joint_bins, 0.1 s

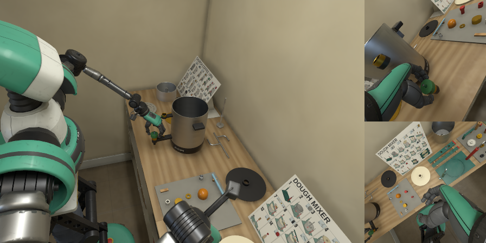R joints -17 76 41 117 -82 92 -87, 376 -339 467, 5 79 -61, 48 -56 -68, 30, tips 15 24 125, 24 69 125, 6 69 125, -10 40 66, -22 39 60. L joints 46 78 -82 99 75 -20 -2, 418 354 117, -1 1 -100, -90 44 1, 43, tips 15 -17 124, 24 -75 125, 6 -75 125, -10 -43 56, -22 -41 51. Torso joints 416. Base. Camera 215 -615 1034, 27 72 -64, 95 -30 6

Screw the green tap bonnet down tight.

128 128 128 128 128 128 128 79 128 128 128 128 128 128 128 128 128 128 128 128 128 128 128 119 128 136 134 89 118 180 117 128 127 128 128 128 128 128 128 128 128 129 130 128 128 129 128 128 128 128
